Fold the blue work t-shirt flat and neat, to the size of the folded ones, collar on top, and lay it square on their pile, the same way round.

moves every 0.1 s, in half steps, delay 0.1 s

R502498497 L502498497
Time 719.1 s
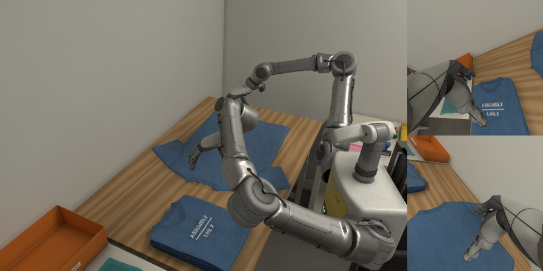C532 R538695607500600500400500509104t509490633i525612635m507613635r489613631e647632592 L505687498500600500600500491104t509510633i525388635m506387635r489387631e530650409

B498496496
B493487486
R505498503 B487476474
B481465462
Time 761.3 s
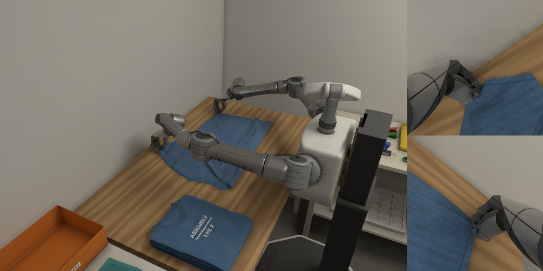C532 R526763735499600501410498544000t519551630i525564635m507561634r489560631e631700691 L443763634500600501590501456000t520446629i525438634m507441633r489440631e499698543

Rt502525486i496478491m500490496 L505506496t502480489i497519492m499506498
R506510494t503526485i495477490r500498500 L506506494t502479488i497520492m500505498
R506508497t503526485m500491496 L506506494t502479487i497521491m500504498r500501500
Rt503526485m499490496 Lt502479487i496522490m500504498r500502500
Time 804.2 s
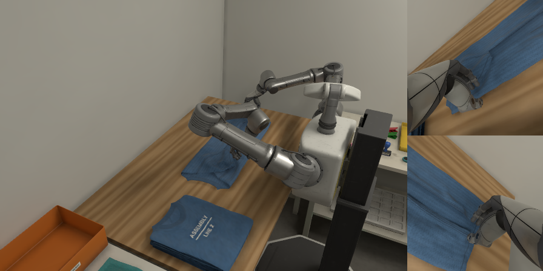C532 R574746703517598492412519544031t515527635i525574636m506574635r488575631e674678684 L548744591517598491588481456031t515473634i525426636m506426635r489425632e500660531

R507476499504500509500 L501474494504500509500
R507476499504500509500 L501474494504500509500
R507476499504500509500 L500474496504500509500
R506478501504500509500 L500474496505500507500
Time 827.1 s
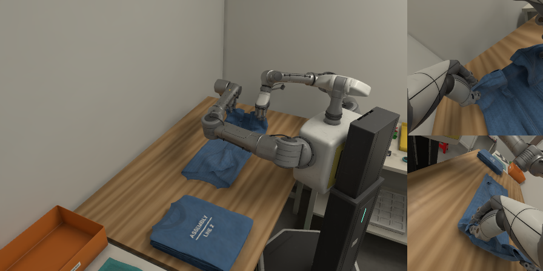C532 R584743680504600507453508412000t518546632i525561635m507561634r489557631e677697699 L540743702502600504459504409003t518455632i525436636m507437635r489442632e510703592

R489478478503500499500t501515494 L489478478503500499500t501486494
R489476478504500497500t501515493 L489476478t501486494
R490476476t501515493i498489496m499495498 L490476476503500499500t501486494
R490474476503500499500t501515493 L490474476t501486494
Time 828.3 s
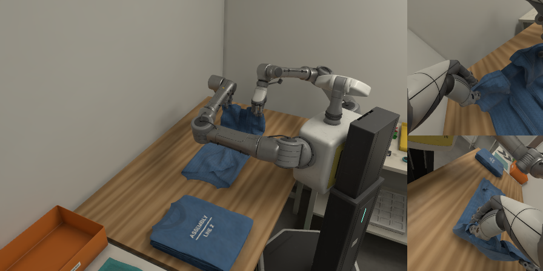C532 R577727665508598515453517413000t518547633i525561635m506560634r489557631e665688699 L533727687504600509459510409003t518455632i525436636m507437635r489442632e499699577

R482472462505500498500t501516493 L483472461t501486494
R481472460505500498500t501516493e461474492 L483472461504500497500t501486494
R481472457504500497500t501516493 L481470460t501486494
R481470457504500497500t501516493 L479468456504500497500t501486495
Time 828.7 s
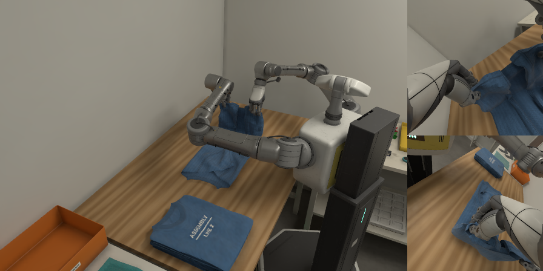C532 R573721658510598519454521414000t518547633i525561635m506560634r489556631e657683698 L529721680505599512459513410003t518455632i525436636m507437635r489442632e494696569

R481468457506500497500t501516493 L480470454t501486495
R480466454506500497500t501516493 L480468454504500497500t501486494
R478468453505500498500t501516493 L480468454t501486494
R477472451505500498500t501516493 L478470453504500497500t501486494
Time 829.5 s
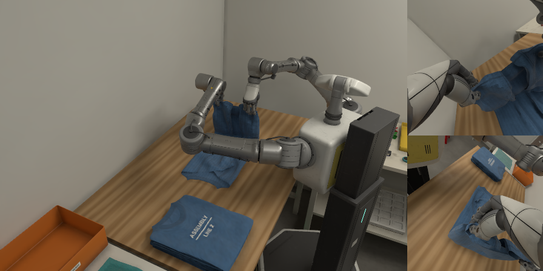C532 R563709638514595526455530416000t518547633i525561635m506560634r489556631e637671690 L519709660508598518460520411003t518455632i525436636m507437635r489442632e488693548

R477498451506500497500t501516493e452478471 L479498452504502497500t501486495
R478504449505500498500t501516493 L477506451504500497500t501486494
R478510449505500498500t501516493 L476510450505500498500t501486494
R477514451505500498500t501516493 L477514451505500498500t501486494
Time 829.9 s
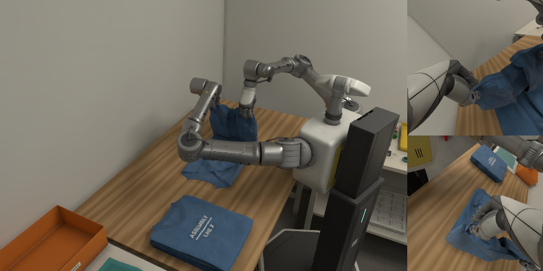C532 R557709628517594531456535418000t518547633i525561635m506560634r489556631e627666684 L513709649510597521460523411003t518455632i525436636m507437635r489442632e486694535

R477518451504500497500t501516493 L477518451504500497500t501486494e500506438
R477522451504500497500t501516493 L479522452504500497500t501486494
R479524452504500500500t501516493 L479524452505500496500t501486494
R481526453504500500500t501516493 L480526454505500496500t501486495
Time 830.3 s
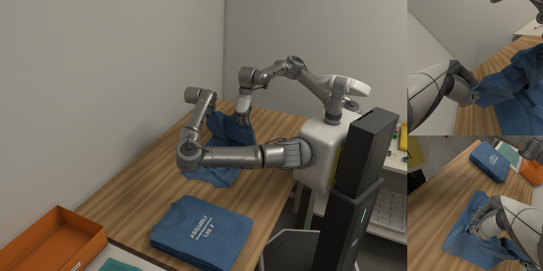C532 R552713617519592534456539419000t518547633i525561635m506560634r489556631e616666677 L507713639511596525460527412003t518455632i525436636m507437635r489442632e486696521

R482524455505500498500t501516493 L481524457505500498500t501486495
R481526460505500498500t501516493 L482524458505500498500t501486495
R483524461504500497500t501516493 L482524458504500497500t501486494
R485524462503500499500t501516493i498488496 L482524462504500497500t501486494
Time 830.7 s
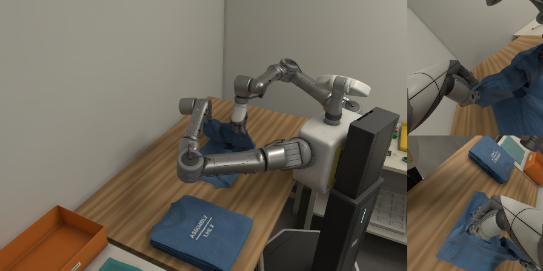C532 R547719607521590538457543421000t518547633i525561635m506560634r489556631e607667670 L503719629513595529461532414003t518455632i525436636m507437635r489442632e487698509

R486524464504500500500t501516493 L485524466504502497500t501486494
R486524467504500500500t501516493 L486522467503502499500t501486494
R488524468504500497500t501516493 L488522468503500499500t501486494
R489524471504500497500t501516493m500495498 L487524470504500497500t501486494
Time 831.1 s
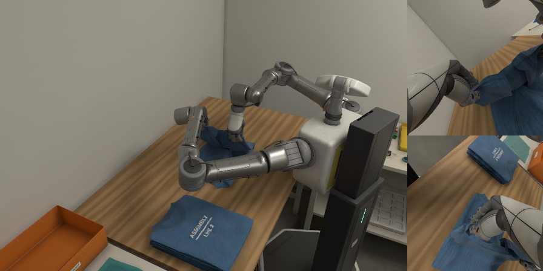C532 R543724599522589541458546422000t518547633i524561635m506560634r489556631e600668663 L499724621515594532461535415003t518455632i525436636m507437635r489442632e489700500

R488524473t501516493 L489526471504500497500t501486494
R490524474503500499500t501516493e477506471 L490524474503500499500t501486494
R491524475503500499500t501516493 L490522476503500499500t501486494
R492522477504500500500t501517493 L492522477504500497500t501486495
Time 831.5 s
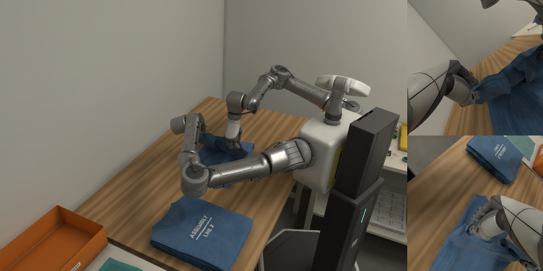C532 R540730593524587543459549423000t518547633i524561635m506560634r489556631e595670657 L495730615516592535462538416003t518455632i525436636m507437635r489442632e492701493

R491522479t501517493 L491522479t501486495e507504479
R493520480503500499500t501517493 L493522480503500499500t501486494
R495520481t501517493 L495520481503500499500t501486494
R495520484503500499500t501517492i498488495 L495520484t501486494
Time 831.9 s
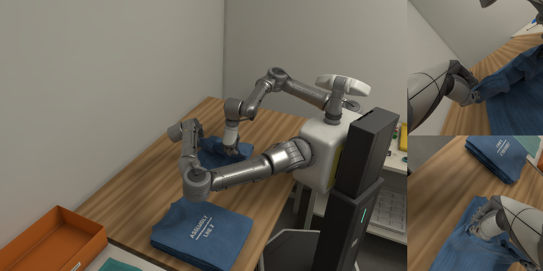C532 R537735589525586545459552425000t518547633i524561635m506560634r489556631e591672652 L493735611517591537462541417003t518455632i525436636m507437635r489442632e494702488

R494518485t501517492 L494516485503500499500t501486494
R497512489t501517493 L497512489t501486494
R500504496t501517493 Lt501486494
Rt501517493 Lt501486495
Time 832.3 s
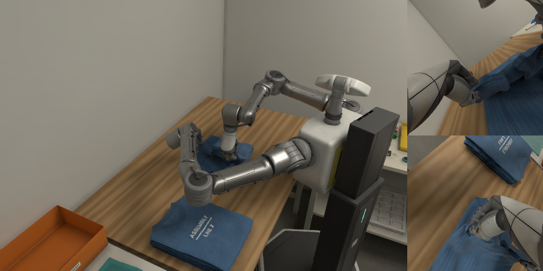C532 R535739586526585546459553425000t518546633i524561635m506559634r489556631e588674648 L492739607518590539463543418003t518455632i525436636m507437635r489442632e495704485

R504498500t501517493 Lt501486495
Rt501517493 Lt501486494
Rt501517493 Lt501486494
Rt501517493 Lt501486494
R504498500t501517493 L503498502t501486494
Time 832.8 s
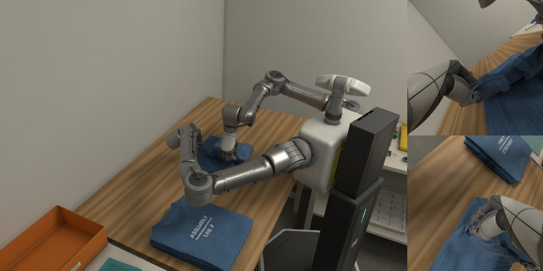C532 R536739585525585546459553425000t518546633i524561635m506559634r489556631e588674648 L492740607518590539463543418003t518455632i525436636m507437635r489442632e495704485

Rt501517493 Lt501486494
R503498502t501517493 Lt501486494
R503498502501500498500t501517493 Lt501486494
Rt501517493 Lt501486494
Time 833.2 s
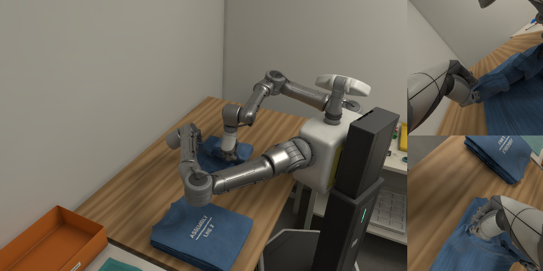C532 R536739586525585546459553425000t518546633i524561635m506559634r489556631e588674648 L492740608518590539463543418003t518455632i525436635m507437635r489442632e495704485

Rt501517493 Lt501486495
Rt501517493 Lt501486495
R503498499t501517493 Lt501486494
Rt501517493 Lt501486494
Rt501517493 Lt501486494
Rt501517493 Lt501486494
Rt501517493 Lt501486494
Rt501517493 Lt501486494
Rt501517493 Lt501486494
Rt501517493 Lt501486495
Rt501517493 Lt501486495
Rt501517493 Lt501486494
Rt501517493 Lt501486494
Rt501517493 Lt501486494
Rt501517493 Lt501486494
Rt501517493 Lt501486494
Rt501517492 Lt501486494
Rt501517492 Lt501486494
Rt501517493 Lt501486495
Rt501517493 Lt501486495
Rt501517493 Lt501486494
Rt501517493 Lt501486494
Rt501517493 Lt501486494
Rt501517493 Lt501486494
Rt501517493 Lt501486494
Rt501517493 Lt501486494
Rt501517493 Lt501486494
Rt501517493 Lt501486495
Rt501517493 Lt501486495
Rt501517493 Lt501486494
Rt501517493 Lt501486494
Rt501517493 Lt501486494
Rt501517493 Lt501486494
Rt501517493 Lt501486494
Rt501517493 Lt501486494
Rt501517493 Lt501486494
Rt501517493 Lt501486495
Rt501517493 Lt501486495
Rt501517493 Lt501486494
Rt501517493 Lt501486494
Rt501517493 Lt501486494
Rt501517493 Lt501486494
Rt501517493 Lt501486494
Rt501517492 Lt501486494
Rt501517492 Lt501486495
Rt501517493 Lt501486495
Rt501517493 Lt501486494
Rt501517493 Lt501486494
Rt501517493 Lt501486494
Rt501517493 Lt501486494
Rt501517493 Lt501486494
Rt501517493 Lt501486494
Rt501517493 Lt501486494
Rt501517493 Lt501486495
Rt501517493 Lt501486495
Rt501517493 Lt501485494
Rt501517493 Lt501485494
Rt501517493 Lt501486494
Rt501517493 Lt501486494
Rt501517493 Lt501486494
Rt501517493 Lt501486494
Rt501517493 Lt501486494
Rt501517493 Lt501486494
Rt501517493 Lt501486494
Rt501517493 Lt501486494
Rt501517493 Lt501486495
Rt501517493 Lt501486495
Rt501517493 Lt501486494
Rt501517492 Lt501485494
Rt501517492 Lt501486494
Rt501517493 Lt501486494
Rt501517493 Lt501486494
Rt501517493 Lt501486494
Rt501517493 Lt501486494
Rt501517493 Lt501486494
Rt501517493 Lt501486495
Rt501517493 Lt501486495
Rt501517493 Lt501485494
Rt501517493 Lt501485494
Rt501517493 Lt501486494
Rt501517493 Lt501486494
Rt501517493 Lt501486494
Rt501517493 Lt501486494
Rt501517493 Lt501486494
Rt501517493 Lt501486494
Rt501517493 Lt501486494
Rt501517493 Lt501486494
R503500499t501517493 L503498499t501486495
R500504496499500502500t501517493 L501502494t501486495
R497506489498500503500t501517493 L497506489t501485494
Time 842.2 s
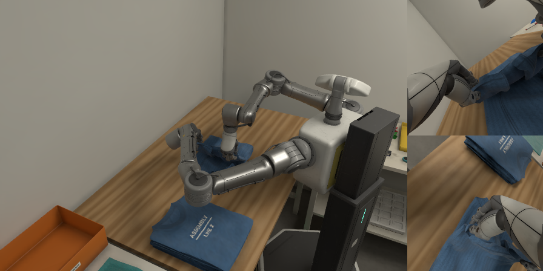C532 R536740586526585546460553426000t518547633i524561635m506559634r489556631e588674648 L492740608518590539463543418003t518455632i525437635m507437635r489442632e495704485

R497510485495498504500t501517493 L494510485t501485494
R495514484494498503500t501517493 L495512484502500501500t501486494
R494516483494500503500t501517492 L494514483t501486494
R492516482494500503500t501517492 L492516482501500498500t501486494
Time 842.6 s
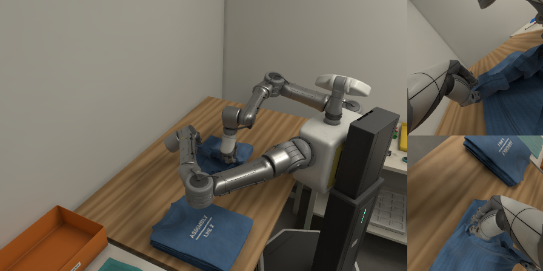C532 R534742583524587544459550424000t518547633i524561635m506560634r489556631e587676648 L490742605518590539463543418003t518455632i525436635m507437635r489442632e496704483

R492516482493500505500t501517493 L491518479t501486494
R492518482493500505500t501517493 L491518479t501486494
R493518480493500505500t501517493 L493518480t501486494
R493518480493500505500t501517493 L493518480t501486494e505506491
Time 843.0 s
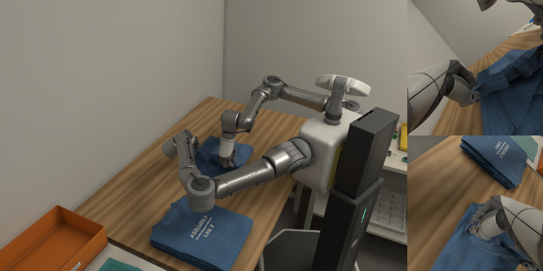C532 R532746579521589540458545421000t518547633i524561635m506559634r489556631e586681647 L488746601519590540463544418003t518455632i525436635m507437635r489442632e497706480

R494518483493500505500t501517493 L493518480t501486494e504504493
R494520483493500505500t501517493 L493518480t501486494
R494518483493500505500t501517493 L494516483t501485495
R495516484493500505500t501517493 L494516483t501485495
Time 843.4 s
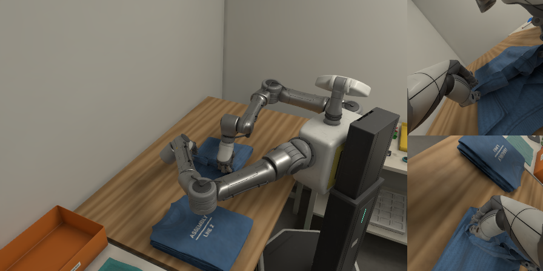C532 R530751574518592535456539419000t518547633i524561635m506560634r489556631e585685646 L486751596519590540463544418003t518455632i525437635m507437635r489442632e499707478

R498516487493500505500t501517493 L494516485t501485494
R497514489494500503500t501517493 L496514486t501485494r500501499
R497510489494500503500t501517493 L497512489t501485494
R498508492t501517493 L498508492t501485494i498513495
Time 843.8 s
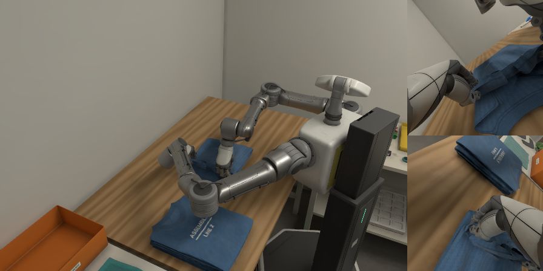C532 R528755571516594530456534417000t518547633i524561635m506560634r489556631e584689646 L484755593519590540463544418003t518455632i525436635m507437635r489442632e500708476

Rt501517493 L500504496t501485494r500501500
R503500499499500502500t501517493 Lt501485494
Rt501517493 Lt501485494
Rt501517493 Lt501485494
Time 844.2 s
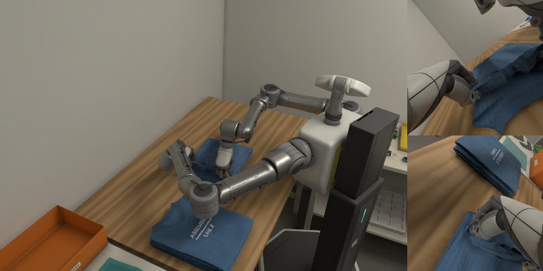C532 R527756570515595528455532416000t518547633i524561635m506560634r489556631e584691646 L483756592519590540463544418003t518455632i525436635m507437635r489442631e500709476

Rt501516493 Lt501485494
Rt501516493 Lt501485494
Rt501517493 L503498499502500501500t501485494
Rt501517493 Lt501485494
Rt501517493 Lt501485494
Rt501516493 Lt501485494
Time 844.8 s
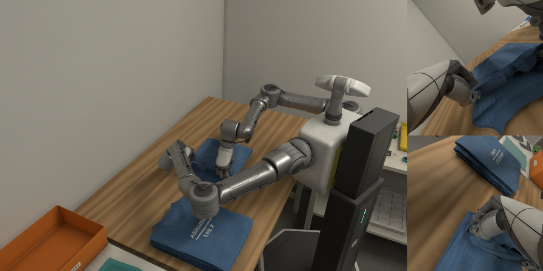C532 R527756570514595528455531416000t518547633i524561635m506560634r489556631e584691646 L483756592518590540463544418003t518455632i525436635m507437635r489442631e500709476

Rt501516493 Lt501485494
Rt501517493 Lt501485494
Rt501517493 Lt501485494
Rt501517493 Lt501485494
Rt501516493 Lt501485494
Rt501516493 Lt501485494
Rt501517493 Lt501485494
Rt501517493 Lt501485494
Rt501517493 Lt501485494
Rt501516493 Lt501485494
Rt501516493 Lt501485494
Rt501517493 Lt501485494
Rt501517493 Lt501485494
Rt501517493 Lt501485494
Rt501516493 Lt501485494
Rt501516493 Lt501485494
Rt501517493 Lt501485494
Rt501517493 Lt501485494
Rt501517493 Lt501485494
Rt501516493 Lt501485494
Rt501516493 Lt501485494
Rt501517493 Lt501485494
Rt501516493m500495498 Lt501485494
R501498498t501512495i499490497m500496499r500501501 L501496498t501485494
R501498498498500499500t500502499i500495499m500499500r500503501 L501496498499500502500t501486495i498513496
Rt499495501i500499500m500501501r500505500 Lt501487495i499512496m499506498
R504498497497502501500t499494501i500501500m500502501 L503498499497500501500t501488495
Rt499493501m501503501r500504500 L501498498496498503500t500491497i499509497m499505499r500499500
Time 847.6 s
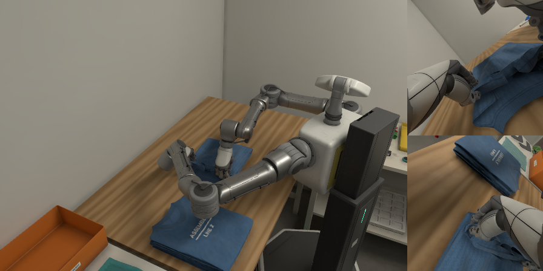C532 R527756570515595527455531416001t517543634i525561636m506560635r489560631e584691646 L483756592518590540462543418003t518456633i525437636m507437635r489442631e500709476

R501498498497500501500t499496501m500501500r500502500 Lt499499500i499504499m500502499r500496500
R501498498496500503500i500502500m500502500r500502500 L502496497497500501500t499506502i499499500m500499500r500494500
R501498498496500503500i500501500 L502496497496500503500i500499500
R503498499496500503500t500499500i500502500m500502500r500502500 L501496498495500504500t499507501i500496500m500497500r500495500
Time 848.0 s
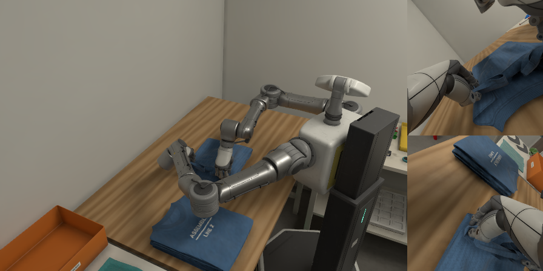C532 R527756569514596525454528416008t516538635i525562636m506562636r489563631e585692647 L483756591517591537463541417007t517460634i525437636m506437635r489438631e500707476

R503498499496500503500t500500499i500501500m500500499r500501500 L503498499495500502500t500502500i500499500m500500499r500499500
R501498498496500503500t500497500i500503500m500503500r500503500e503498504 L504498497495500502500t499504500i500497500m500497500r500497500
R501498498495500504500t500499500i500501500m500501500r500501500e501504503 L502496497494500503500t500500499i500500499m500499500r500499500
R501496498493500505500t499496500i500503500m500504500r500503500e504512509 L501496498491500504500t500503500i500497500m500496501r500496500
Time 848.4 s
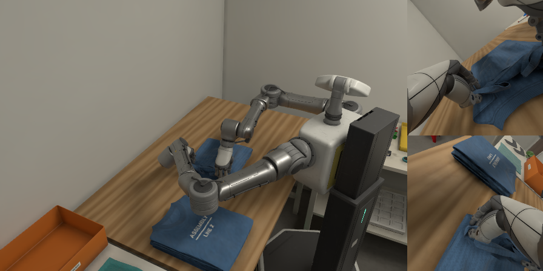C532 R526756569512597522454525415012t516537634i525564636m506565635r489565631e585692648 L483756591515593534462537415014t516465635i525435635m506434635r489434631e500705476

R501498498491500504500t500499500i500501500m500501500r500501500 L503498499488500505500t500501500i500499500m500499500r500499500
R501498498490500506500t499496500i500504500m500504500r500504500 L503496499486500508500t499504500i500496500m500496500r500496500
R503500499489500508500t500499500i500501500m500501500r500501500 L504498497486500508500t500501500i500499500m500499500r500499500
R503496499487500507500t499496500i500504500m500504500r500504500 L502496497483500509500t499504500i500496500m500496500r500496500
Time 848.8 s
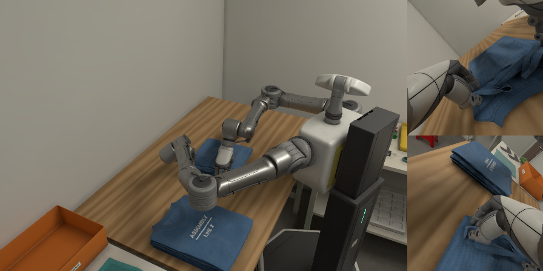C532 R526756568508598515453517414018t516534635i525567636m506568635r489568631e587695651 L482756590511596525460527412020t516467634i525432635m506431635r489431631e499702478

R501498498487500507500t500499500i500501500m500501500r500501500 L504496497482500508500t500501500i500499500m500499500r500499500
R499498497486500508500t499496500i500504500m500503500r500504500 L503496499482500508500t499504500i500496500m500496500r500496500
R501498498484500507500t499495500i500505500m500505500r500505500 L502496497481500510500t499504500i500495500m500496500r500496500
R501498498484500507500 L502496497481500510500i500496500
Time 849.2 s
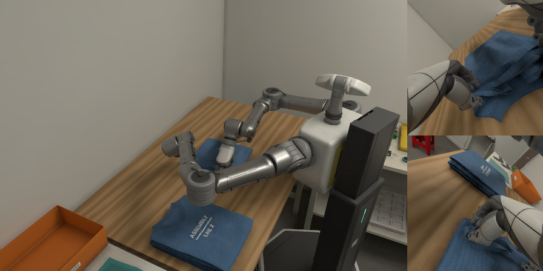C532 R525756567503600505452506412024t515531635i525571636m506571635r489571631e590700655 L482756589505599512459513410026t515470634i525429635m507428635r489428631e497699480

R500500496486500508500 L501496494482500508500
R498500492483500509500 L502498492479500509500
R496500491482500511500 L502498492478500511500
R495498493482500511500 L500498491478500511500
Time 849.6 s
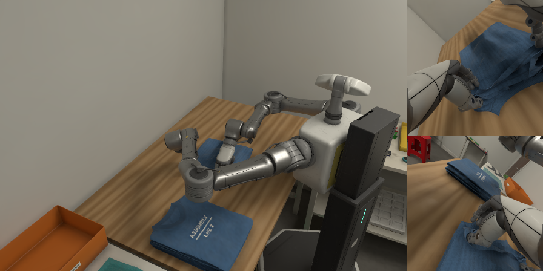C532 R524756566497600493452492412031t515527635i525574636m506575635r489575631e593706659 L482756587498600496459496409031t515473634i525426635m507425635r489425631e496697484

R496498491483500509500 L500498488478500511500
R495500488486500508500 L499498486482500508500
R494500485488500505500 L499498486487500507500
R494500483494500503500 L498498483493500505500
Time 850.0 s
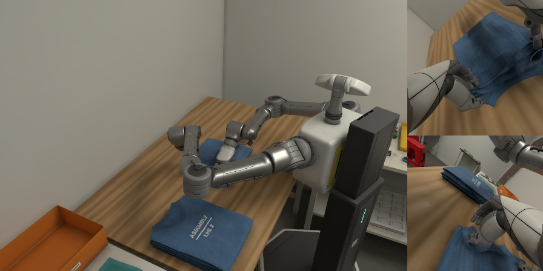C532 R522756563490598482453479414031t515527635i525574636m506575635r489575631e596714661 L481756584491598482460480411031t515473634i525426635m507425635r489425631e494697487

R494500483496500503500 L497498480496500503500
R492500482496500503500 L494500478497500501500
R491498479 L494498478497500501500
R490498476 L492498477497500501500
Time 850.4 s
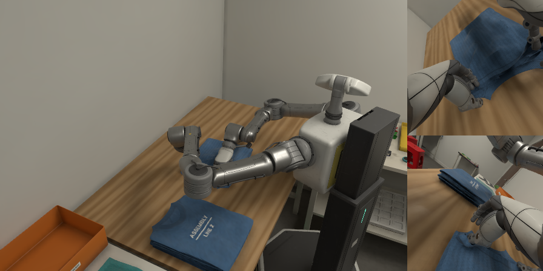C532 R520757559489597478454476415031t515527635i525574636m506575635r489575631e594717658 L479756579490597479460476411031t515473634i525426635m507425635r489425631e495695486

R490498476499502502500 L492498477
R492500477 L494500478
R494500483499500502500 L493498480499500502500
R494498485 L494498483
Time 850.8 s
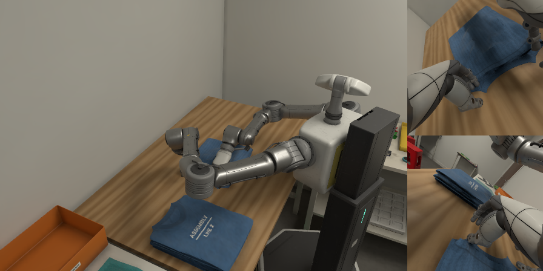C532 R517757554488597478453475415031t515527635i525574636m506575635r489575631e592717654 L477757574489597478460475412031t515473634i525426635m507425635r489425631e496693483

R496496486 L496498486
R497494489 L499496490
R499492493 L499492493
R499488493500500500500 L499486493503500499500
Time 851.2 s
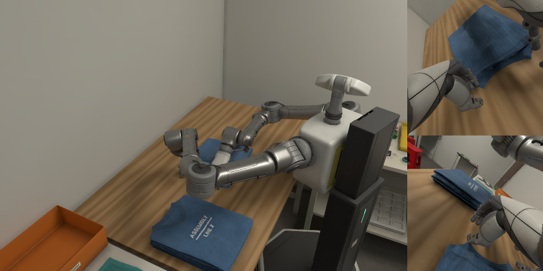C532 R516756551488597478454475415031t515527635i525574636m506575635r489575631e590717651 L475756572489597478460475412031t515473634i525426635m507425635r489425631e497691481

R499482493503500499500 L499480493506500497500
R501478494 L499476493506500497500
R502476497504500497500 L498476495506500497500
R501476498504500497500e490470494 L502476497506500497500
